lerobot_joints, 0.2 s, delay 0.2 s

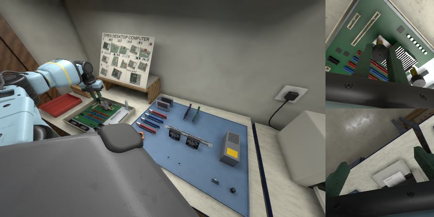R joints 28 117 38 114 -49 108 -140, 331 -374 400, 0 0 -100, 0 100 0, 110. L joints 120 104 -99 67 93 -83 -165, 241 789 77, 0 0 -100, 79 -61 0, 25. Torso joints 378. Base. Head 49 41. Camera 180 63 508, 49 56 -66, 75 -66 0
{"right_j1.pos": 27.9, "right_j2.pos": 116.9, "right_j3.pos": 38.0, "right_j4.pos": 113.5, "right_j5.pos": -48.9, "right_j6.pos": 107.8, "right_j7.pos": -140.1, "right_grip.pos": 100, "left_j1.pos": 119.6, "left_j2.pos": 104.2, "left_j3.pos": -98.6, "left_j4.pos": 67.3, "left_j5.pos": 93.0, "left_j6.pos": -82.6, "left_j7.pos": -164.5, "left_grip.pos": 23, "t1.pos": 377.9, "forward.pos": 0.0, "left.pos": 0.0, "turn_left.pos": 0.0, "pan.pos": 48.8, "tilt.pos": 41.3}

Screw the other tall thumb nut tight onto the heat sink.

{"right_j1.pos": 27.9, "right_j2.pos": 116.8, "right_j3.pos": 38.0, "right_j4.pos": 113.5, "right_j5.pos": -48.9, "right_j6.pos": 107.8, "right_j7.pos": -140.0, "right_grip.pos": 100, "left_j1.pos": 119.8, "left_j2.pos": 104.3, "left_j3.pos": -98.8, "left_j4.pos": 67.1, "left_j5.pos": 93.5, "left_j6.pos": -82.4, "left_j7.pos": -164.9, "left_grip.pos": 37, "t1.pos": 377.9, "forward.pos": 0.0, "left.pos": -0.2, "turn_left.pos": 0.0, "pan.pos": 48.7, "tilt.pos": 41.3}
